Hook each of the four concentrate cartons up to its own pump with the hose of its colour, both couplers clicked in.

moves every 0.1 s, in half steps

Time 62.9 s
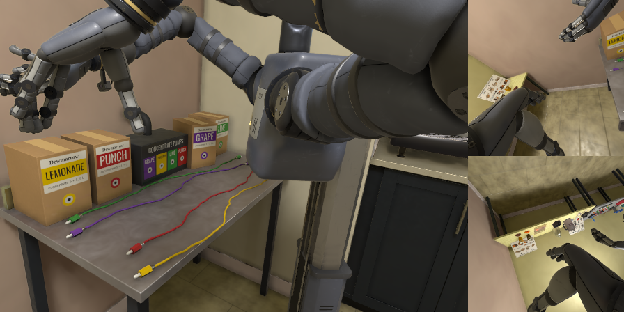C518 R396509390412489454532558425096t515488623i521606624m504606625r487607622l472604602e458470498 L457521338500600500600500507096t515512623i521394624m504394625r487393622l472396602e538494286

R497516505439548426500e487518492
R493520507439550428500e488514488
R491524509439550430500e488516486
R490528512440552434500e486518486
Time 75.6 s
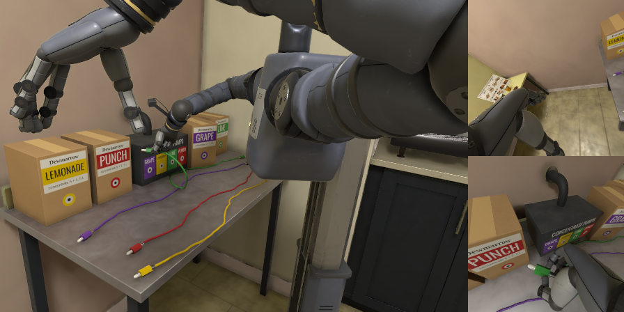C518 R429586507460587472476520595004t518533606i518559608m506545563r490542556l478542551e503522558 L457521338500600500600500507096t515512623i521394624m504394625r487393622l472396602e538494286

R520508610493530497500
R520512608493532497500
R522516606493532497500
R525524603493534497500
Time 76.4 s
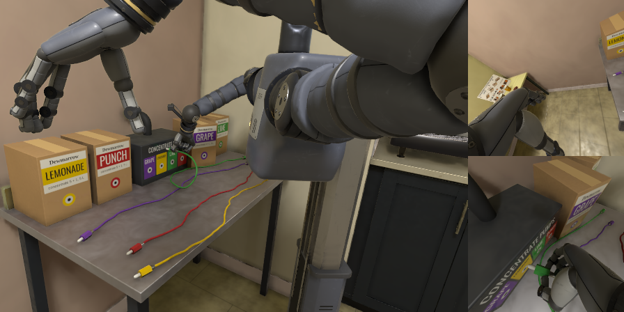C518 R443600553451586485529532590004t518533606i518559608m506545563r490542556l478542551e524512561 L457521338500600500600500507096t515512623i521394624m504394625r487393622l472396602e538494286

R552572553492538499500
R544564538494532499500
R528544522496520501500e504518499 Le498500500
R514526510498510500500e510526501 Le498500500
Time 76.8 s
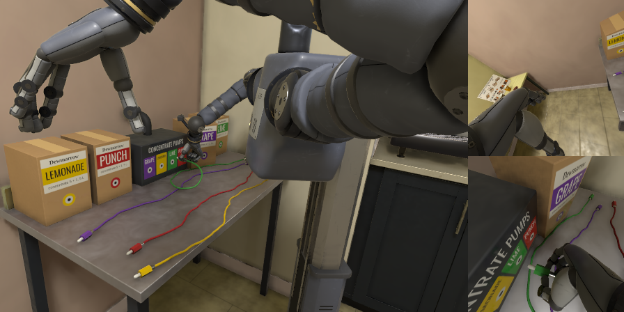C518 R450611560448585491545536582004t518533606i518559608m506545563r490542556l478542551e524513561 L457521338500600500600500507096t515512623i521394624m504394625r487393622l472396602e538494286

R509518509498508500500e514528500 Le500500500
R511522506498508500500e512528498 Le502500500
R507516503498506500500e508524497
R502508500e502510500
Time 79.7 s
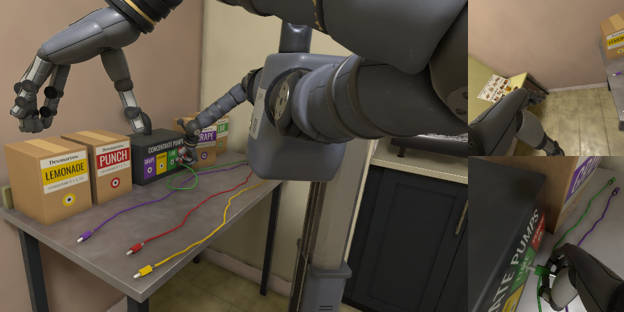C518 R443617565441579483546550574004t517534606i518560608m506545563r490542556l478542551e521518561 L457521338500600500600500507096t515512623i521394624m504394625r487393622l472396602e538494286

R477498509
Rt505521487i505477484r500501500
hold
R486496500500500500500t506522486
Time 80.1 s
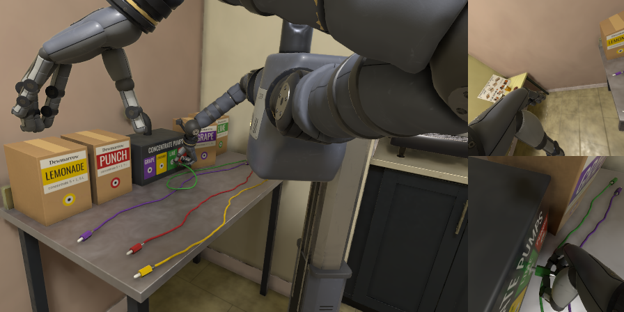C518 R442618567441579483546550574004t515534606i518560608m506545563r490543556l478542551e519518561 L457521338500600500600500507096t515512623i521394624m504394625r487393622l472396602e538494286

hold
hold
hold
R494498501
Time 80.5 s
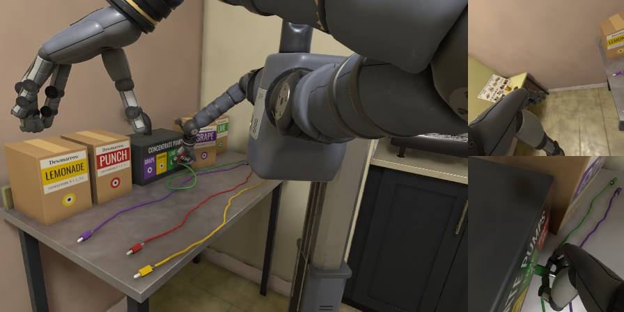C518 R441618566441579483546550573004t517534606i518560608m506545563r490543556l478542551e519518561 L457521338500600500600500507096t515512623i521394624m504394625r487393622l472396602e538494286

hold
R484496504
R473496508
R471496508500500502500
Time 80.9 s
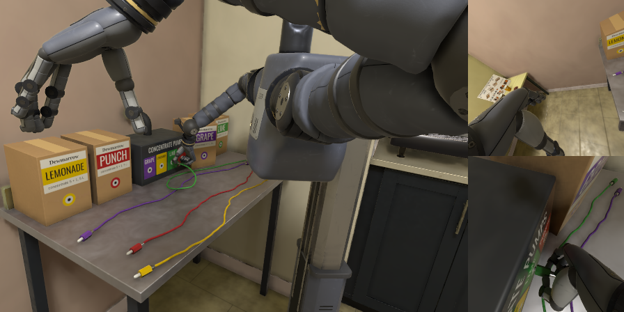C518 R440618567442580484547549573004t515534606i518560608m506545563r490543556l478542551e517518561 L457521338500600500600500507096t515512623i521394624m504394625r487393622l472396602e538494286

R473496508
R477496507
hold
hold
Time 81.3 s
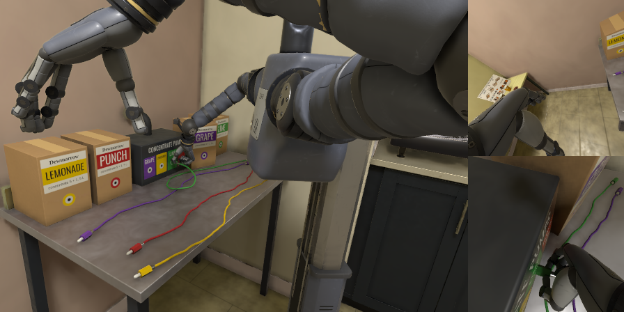C518 R439618567441579484547550573004t515534606i518560608m506545563r490543556l478542551e516518561 L457521338500600500600500507096t515512623i521394624m504394625r487393622l472396602e538494286

R492498503t505521488i505477485
R500500500t504512494i503487492m500499504r500499502l501498502
R502500500t502499499i500501498m500499506r500499505l502497504
R500498500t501492500i499508499m500499509r500498505l501498507
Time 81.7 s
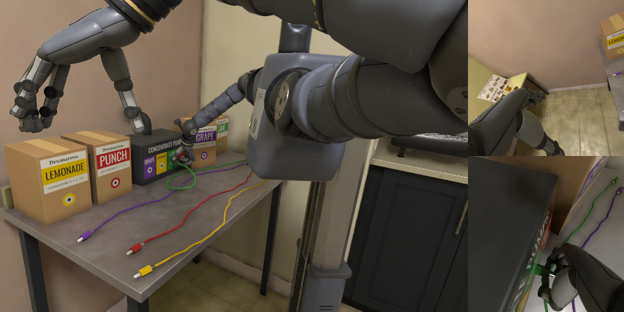C518 R440618567441579484546550573004t517533606i520561608m506544566r490542558l479540553e518518561 L457521338500600500600500507096t515512623i521394624m504394625r487393622l472396602e538494286

R500498500t500491501i498509500m500500506r500499504l500499506
R502498498t500492501i498508500m500500505r500499503
R506494499t500498500i499503500r500499504
R508486497i499500500m500499502r500500505
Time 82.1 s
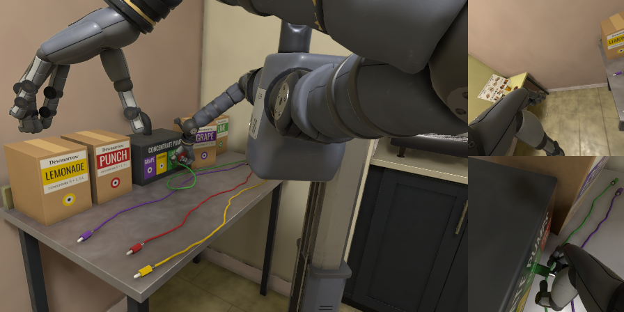C518 R440617567441579483546550573018t517524606i517570607m506544574r490540564l478539559e518518561 L457521338500600500600500507096t515512623i521394624m504394625r487393622l472396602e538494286

R509472491502492500500t500501500i500498500r500500504 L500500502
R507464479504482497500r500500501
R496468456508476497500
R480478432512470496500l500500501 L502500498
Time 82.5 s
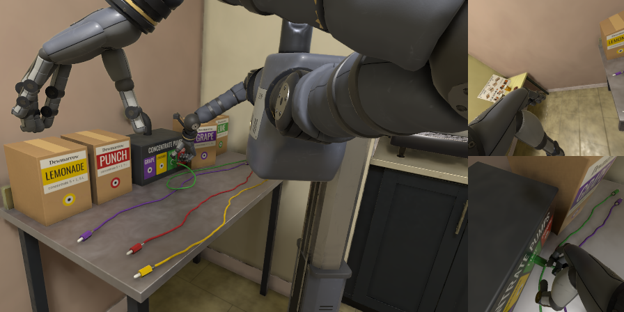C518 R440610560445581479536546581016t517525606i517569608m506543575r490540567l478539559e524517561 L457521338500600500600500507096t515512623i521394624m504394625r487393622l472396602e538494286

R466490416515468494500
R458498409519470493500
R454500406520470497500
R456504405518470499500
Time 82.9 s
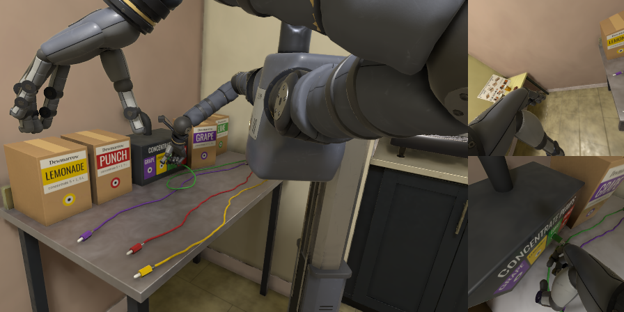C518 R432610540453586479517532593016t517525606i517568608m506543574r490540567l478539560e510518560 L457521338500600500600500507096t515512623i521394624m504394625r487393622l472396602e538495286

R460506405516468500500
R464508406514466502500e426520474
R468510408510466503500e444530478
R473514411508466503500e448526477
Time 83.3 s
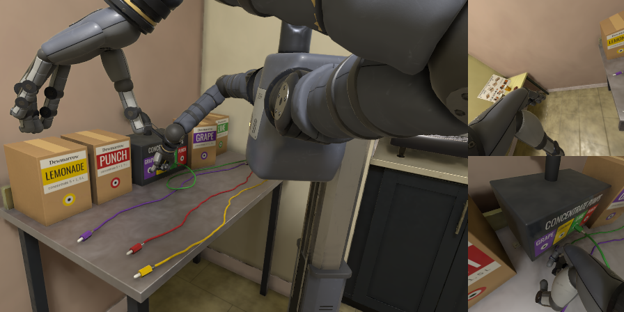C518 R424612519458587476492523597016t517525606i517568608m506543574r490540567l478539560e494522555 L457521338500600500600500507096t515512623i521394624m504394625r487393622l472396602e538495286

R477514414507466505500e452522477
R480512416505464505500e462528477
R482512418503464506500
R484512419501464506500
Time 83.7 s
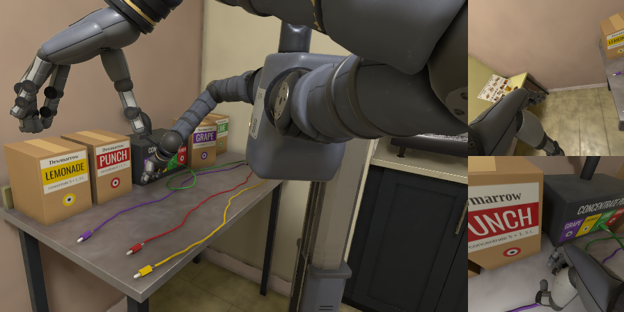C518 R420615500462587468466519592016t517525606i517568608m506543574r490540567l478539560e485527550 L457521338500600500600500507096t515512623i521394624m504394625r487393622l472396602e538494286

R482512420501464504500 L500500500
R482512420503464504500
R482510420503466506500e459512470
R484510419503466506500e457508466
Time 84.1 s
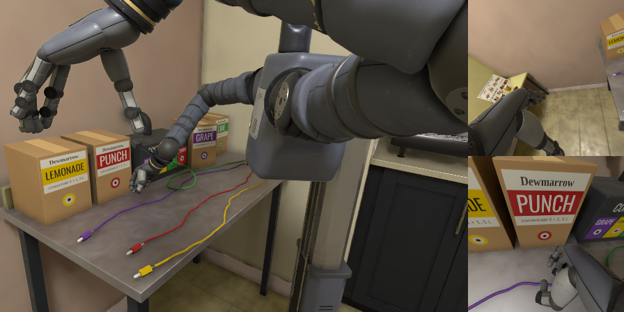C518 R416617482468586461442515580016t517525606i517568608m506543574r490540567l478539560e477531544 L457521338500600500600500507096t515512623i521394624m504394625r487393622l472396602e538494286

R482508418503464504500
R480506418505464503500
R478504416505464505500
R477504414505464507500e459510455
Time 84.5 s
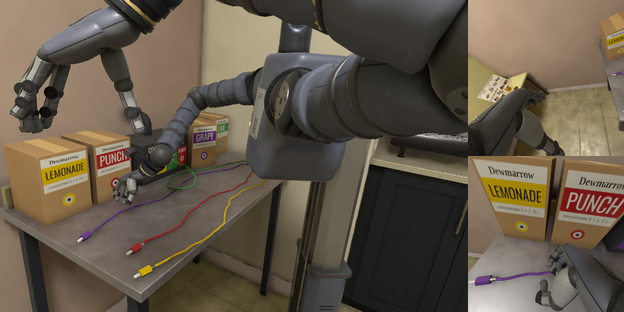C518 R412619464477587456422511562016t517525606i517568608m506543574r490540567l478539560e468534535 L457521338500600500600500507096t515512623i521394624m504394625r487393622l472396602e538494286

R478504416505466507500e456504450
R475504415505466507500e458504448
R475506413505466507500e462508445
R476506417505468507500e466510444
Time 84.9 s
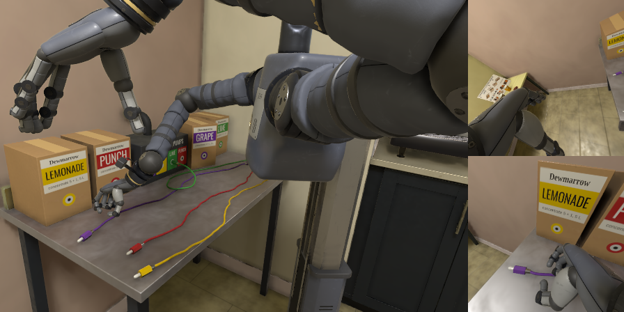C518 R407620445484588455408504540016t517525606i517568608m506543574r490540567l478539560e459535524 L457521338500600500600500507096t515512623i521394624m504394625r487393622l472396602e538494286

R480510432505474505500e473508453
R487512453503480506500e483508466
R492508475
R497504492500496502500
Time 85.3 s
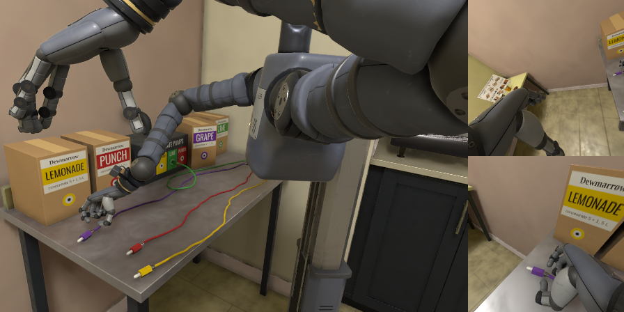C518 R404622436487588455404500528016t517525606i517568608m506543574r490540567l478539560e455537516 L457521338500600500600500507096t515512623i521394624m504394625r487393622l472396602e538494286

hold
hold
hold
hold
R486514490500496500500
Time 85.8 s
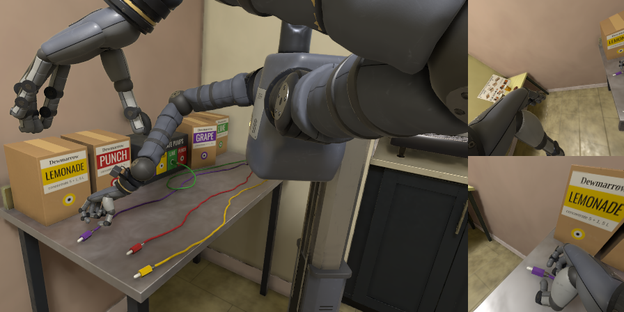C518 R404622436487588455404500528016t517525606i517568608m506543574r490540567l478539560e455537515 L457521338500600500600500507096t515512623i521394624m504394625r487393622l472396602e538494286

R475526483500492500500
R480528487500494500500
R491526493500496500500t500504500i500496500
R498526498t500505500i500495500
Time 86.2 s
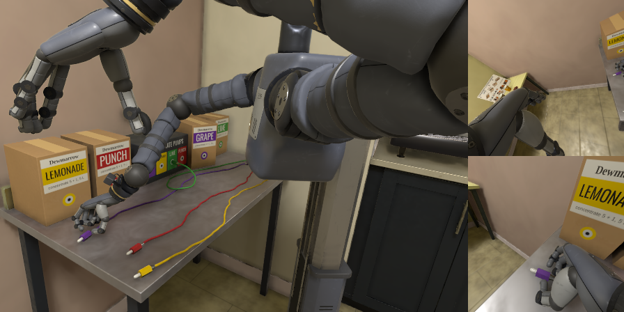C518 R400628433489588454403500523014t517526606i517568608m506543574r490540567l478539560e454541511 L456521338500600500600500507096t515512623i521394624m504394625r487393622l472396602e538494286

R500522500
R500514502i500495500
Rt500502500i500495500
Ri500498500
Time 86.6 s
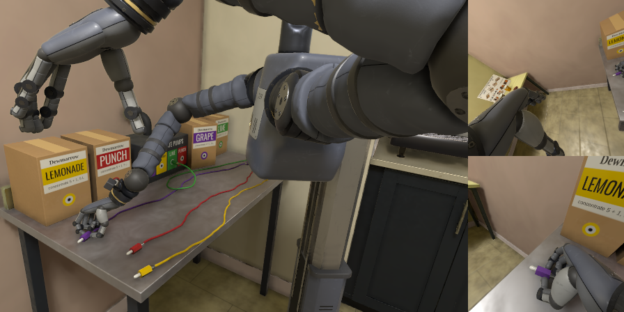C518 R400631433489588454403500523007t517530607i518562608m506543574r490540567l478539560e454543510 L457521338500600500600500507096t515512623i521394624m504394625r487393622l472396602e538494286

Rt501502498i501496498r500500499l501500499
Rt501511494i502488493m500500497r500500497l501500498
Rt502519489i504481488l501500497
Rt502521489i504481488m500500497r500500497
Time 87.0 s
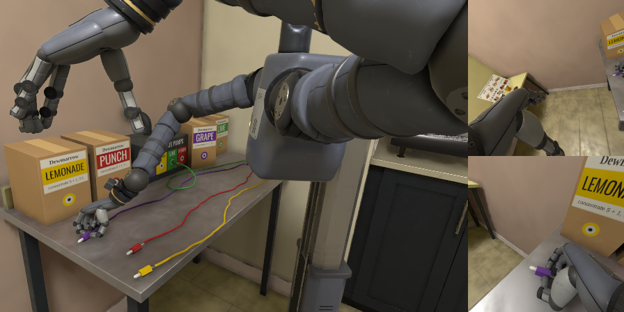C518 R400631433489588454403500523005t518531606i518561607m506543572r490540564l479539557e454543510 L457521338500600500600500507096t515512623i521394624m504394625r487393622l472396602e538494286

Ri504480488m500500497r500500497l501500497
R500498500t501517491i503484491m500500497r500500497
R500488500500502500500t501512494i502487494m500500497r500500497l500500498
R500474500500504500500t501511494i502489494m500500497r500500497l500500498e492478503
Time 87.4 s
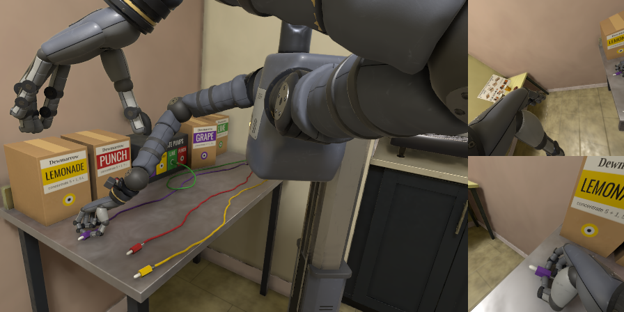C518 R400629433489588454403500524005t517532607i518560608m506543568r490540560l479539555e454543511 L457521338500600500600500507096t515512623i521394624m504394625r487393622l472396602e538494286

R500454500500510500500i501490495m500500497l500500498
R502438502500518498500t501510495m500500497r500501497l500501498
R507428505500528498500m500500497l500501498e493464507
R511420508500534498500t501511494i503488493m500501498e493464505
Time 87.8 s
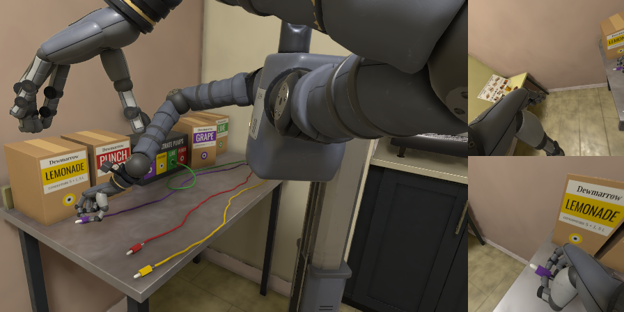C518 R401618434483588456407501536005t518532606i518560608m507543565r490541557l479540552e453536513 L457521338500600500600500507096t515512623i521394624m504394625r487393622l472396602e538494286

R514422514500536498500t501513493i503486492r500501499l500501499e495468507
R515426522500536498500t501515491i503484490m500501499e497470510 L500500500
R517432536499536496500t502518490i502482488m500501499r499501499l500501499e503472518
R521438547499536496500t502520489i502480487r499501499e508474525
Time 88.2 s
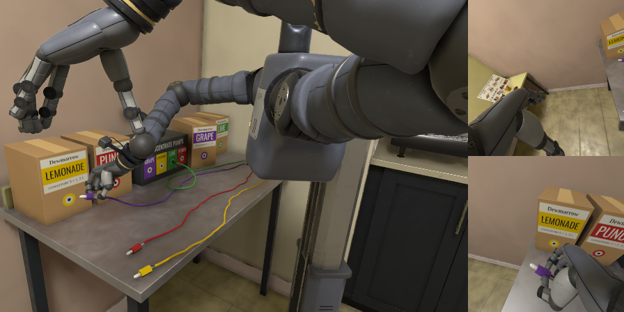C518 R404601439474588461420503560005t518532606i519560608m506545563r490541556l478541551e452529515 L457521338500600500600500507096t515512623i521394624m504394625r487393622l472396602e538494286

R525446561497536496500t502522486i504479485r499502499e515478534
R527452573497536494500e520476542
R527462585495536495500r500501500e530480550
R528470593495536497500e539484561
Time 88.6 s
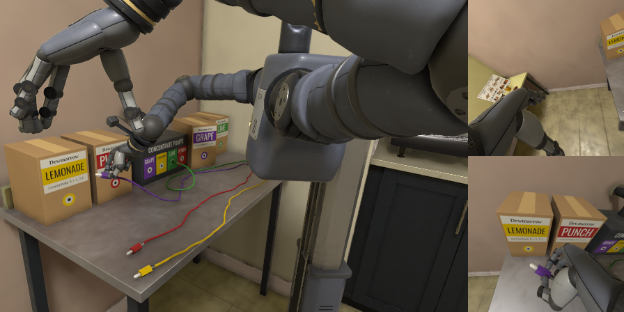C518 R409591455467589467439507579005t518532607i519560608m506545563r490543556l478542551e457524525 L457521338500600500600500507096t515512623i521394624m504394625r487393622l472396602e538494286

R531476599495534497500e547488562
R531482599495534497500e552486563
R529486601493532497500t502520487i504480486
R529492601495532497500t501516491i503484490m500501499r500501499
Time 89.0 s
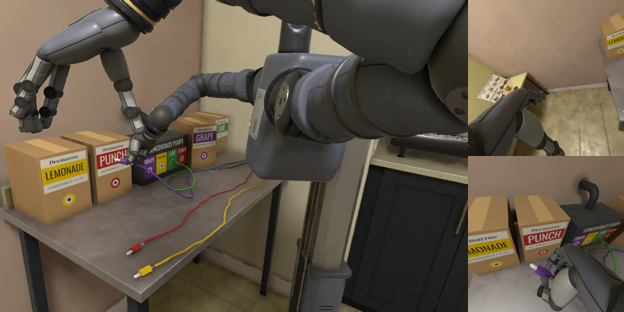C518 R416586480461588473464512593005t518533607i518560608m506545563r490543556l478542551e469521539 L457521338500600500600500507096t515512623i521394624m504394625r487393622l472396602e538494286

R531496601495532497500t501511493i502487493m500501498r500501498l500501499
R529500599493532497500t500509494i502489494m500500499r500500499
R529506599494532499500e569488544
R531510599494534499500t500509495m500500501r500500501l501500501
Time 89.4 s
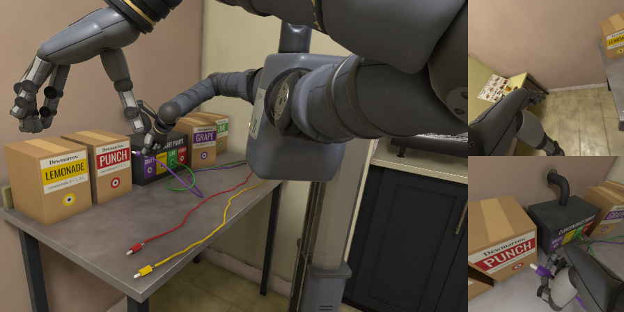C518 R422586499457588479485516597005t518532606i518560608m506545561r490543555l478543550e484520550 L457521338500600500600500507096t515512623i521394624m504394625r487393622l472396602e538494286

R532514596494534499500
R531522590496536499500
R528532579495536497500
R524536567493534497500
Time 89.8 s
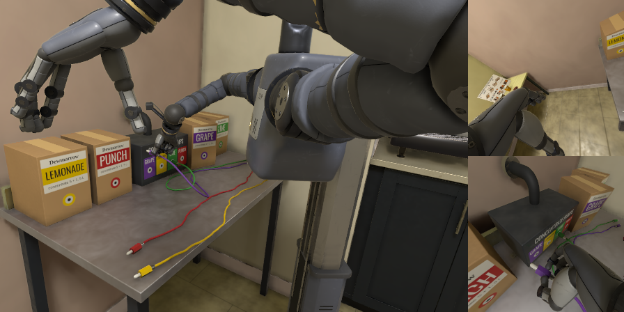C518 R429591519453587487511521597006t518532607i518560608m506546562r490544556l478543551e497519556 L457521338500600500600500507096t515512623i521394624m504394625r487393622l472396602e538494286

R516532542496526499500e523516507
R509526521498518500500e514532502
R508522513500512500500e514540500
R508520513500512498500e516540500
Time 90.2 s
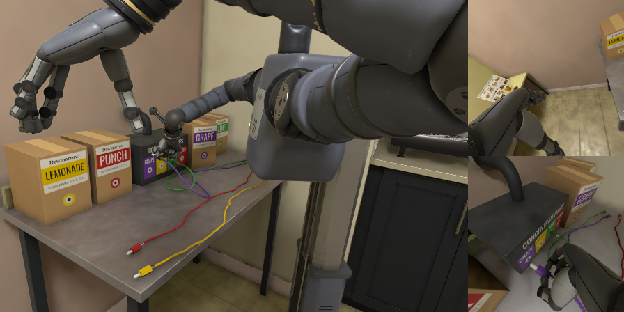C518 R431598526452587493527523593006t518532607i518560608m506546562r490544556l478543551e501525557 L457521338500600500600500507096t515512623i521394624m504394625r487393622l472396602e538494286

R508522513498512498500e516540498
R508524511498514500500e516544496
R507532509498516500500e519560491
R509542509498520498500e518570485
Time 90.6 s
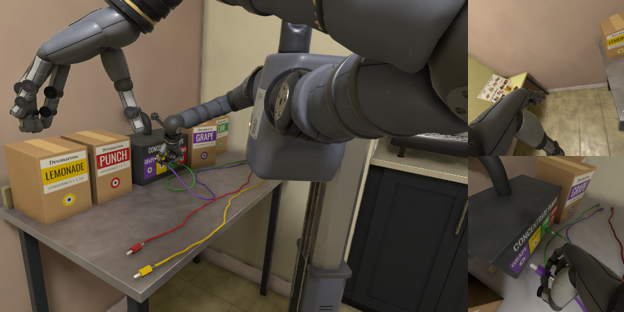C518 R433604529452588496538524589006t518532607i518560608m506546562r490544556l478543551e505535556 L457521338500600500600500507096t515512623i521394624m504394625r487393622l472396602e538494286

R509546509498522498500e517572479
R503546506498520500500e513568476
R499544504498518500500e506560475
R498530500498512498500e503544479
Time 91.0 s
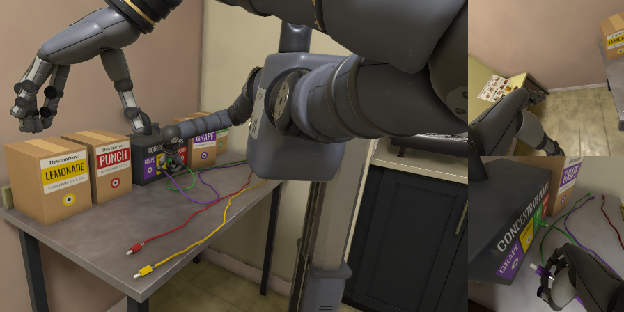C518 R434613530452588501550526583006t518532607i518560608m506546562r490544556l478543551e508550551 L457521338500600500600500507096t515512623i521394624m504394625r487393622l472396602e538494286

R498514500500506498500e502526488
hold
hold
hold
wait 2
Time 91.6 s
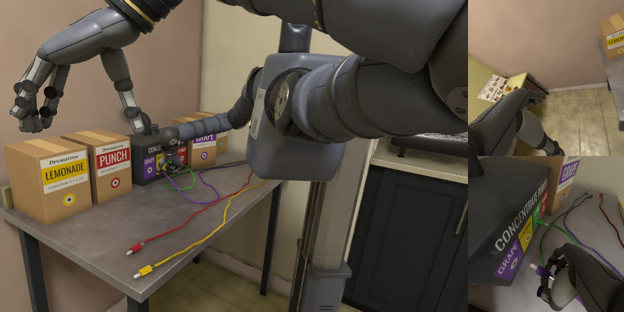C518 R433615530453588502552525582006t518532607i518560608m506546562r490544556l478543551e508553549 L457521338500600500600500507096t515512623i521394624m504394625r487393622l472396602e538494286

R493502505495492495500
R483504511492484487500
R476506516491478483500
R474506516491478483500
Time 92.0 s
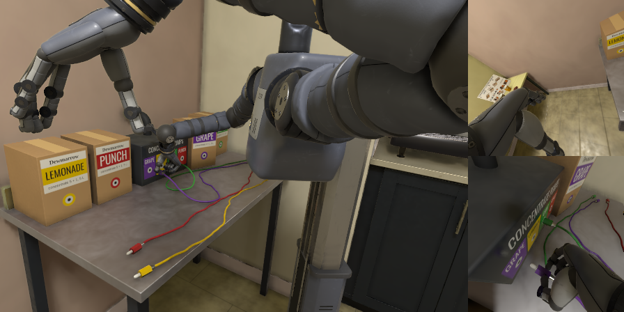C518 R431616531459591496547525584006t518532607i518560608m506546562r490544556l478543551e506552550 L457521338500600500600500507096t515512623i521394624m504394625r487393622l472396602e538494286

R476504516492486487500
R478502513
R481500509500500498500
R483498507500502498500
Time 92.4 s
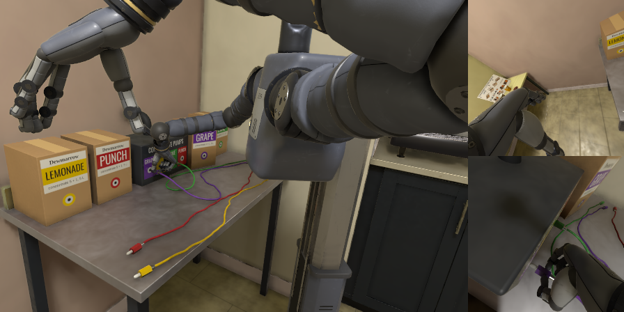C518 R426617534467594488542526587006t518532607i518560608m506546562r490544556l478543551e503553549 L457521338500600500600500507096t515512623i521394624m504394625r487393622l472396602e538494286

R483498509500504498500
R485500508500506500500
R489498506t500512494i503487492l500499500
R492498503t501514492i504485490
